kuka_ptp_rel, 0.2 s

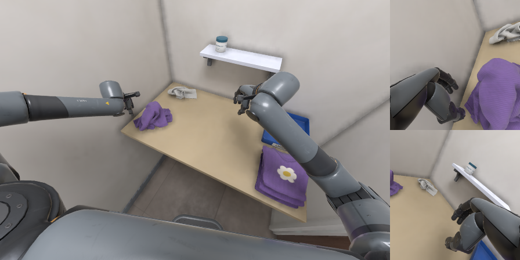R joints 31 41 -30 125 27 -84 48, 574 -116 248, 13 9 -99, 98 14 14, 42, tips 17 17 123, 26 76 125, 6 76 124, -15 76 121. L joints 72 85 -102 101 47 -45 91, 615 440 117, 0 0 -100, -85 -52 1, 46, tips 17 -16 124, 26 -78 125, 6 -78 125, -15 -78 121. Torso joints 684. Base. Head 8 52. Camera 125 11 632, 61 8 -79, 14 -99 0

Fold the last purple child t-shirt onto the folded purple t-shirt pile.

R: GRIP(41.5)
L: PTP_REL {A1 -2.62, A2 -2.45, A3 0.13, A4 -2.72, A5 -2.32, A6 0.00, A7 4.36}
L: GRIP(45.9)
